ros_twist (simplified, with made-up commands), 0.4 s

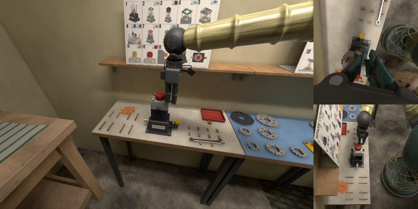R 600 -54 221, 0 1 -100, -97 23 0, 12. Camera 139 2 509, 82 2 -57, 2 -100 0

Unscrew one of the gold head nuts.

twist: {linear: {x: 0.018, y: -0.003, z: 0.000}, angular: {x: 0.00, y: -0.01, z: 0.73}}
gripper: {position: 0.000}
